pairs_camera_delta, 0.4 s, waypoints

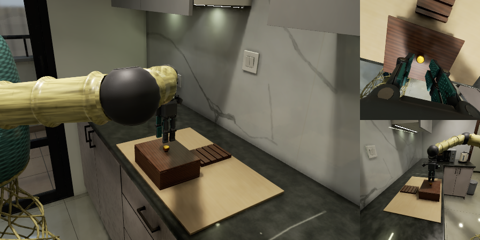R -56 58 1106, -3 92 39, 52 35 -78, 40. Base. Camera 656, 3 -92 -39

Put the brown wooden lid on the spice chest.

position x=-31 y=-56 z=-34 rotation rx=-0.1 ry=-0.3 rz=+0.0 grip=+38 | base forward=+0 left=+0 turn_left=+0.0
